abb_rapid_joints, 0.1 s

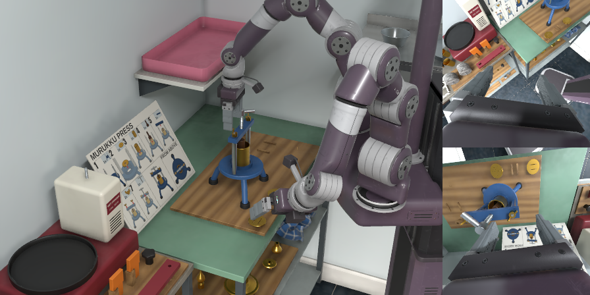R joints 18 16 21 104 0 39 3, 405 -303 317, 0 0 -100, 36 93 0, 80. L joints 45 1 27 128 60 51 8, 326 242 350, 40 -55 -73, -91 -31 -27, 94. Torso joints 843. Base. Camera 472 1498 1269, -1 -86 -50, -100 2 0
T_ROB_R: MoveAbsJ [18.3,15.7,20.6,104.3,-0.2,39.4,2.7], vmax, fine, tool0;
T_ROB_R: g_MoveTo 80.0;
T_ROB_L: MoveAbsJ [44.8,1.1,27.4,127.9,60.0,51.0,7.5], vmax, fine, tool0;
T_ROB_L: g_MoveTo 94.0;
Set_torso [843.5];
Set_base [0.0,0.0,0.0];

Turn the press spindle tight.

T_ROB_R: MoveAbsJ [21.1,19.0,19.5,100.2,0.0,40.8,-2.7], vmax, fine, tool0;
T_ROB_R: g_MoveTo 80.2;
T_ROB_L: MoveAbsJ [44.8,1.0,27.4,128.0,59.9,51.0,7.5], vmax, fine, tool0;
Set_base [0.1,0.0,0.0];
